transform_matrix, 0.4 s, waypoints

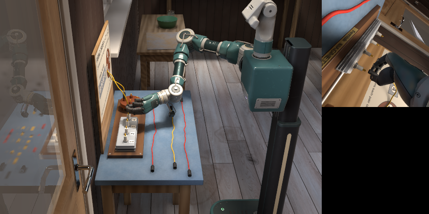R 617 -52 120, 95 -26 -16, 26 96 -1, 9, tips 15 34 125, 23 57 125, 6 58 125, -10 43 56, -22 42 51. Base. Camera 488 1500 1001, -1 -87 -49, -100 1 0
matrix: -0.159 0.264 0.951 0.617 0.038 0.964 -0.261 -0.052 -0.986 -0.005 -0.164 0.120; gripper: 0.009; thumb: 0.015 0.034 0.125; index: 0.023 0.057 0.125; middle: 0.006 0.058 0.125; ring: -0.010 0.043 0.056; little: -0.022 0.042 0.051
base: 0.000 0.000 0.000

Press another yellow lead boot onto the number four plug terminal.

matrix: -0.158 0.263 0.952 0.618 0.045 0.965 -0.259 -0.053 -0.986 0.002 -0.164 0.117; gripper: 0.000; thumb: 0.015 0.050 0.120; index: 0.022 0.049 0.122; middle: 0.006 0.052 0.122; little: -0.021 0.040 0.052
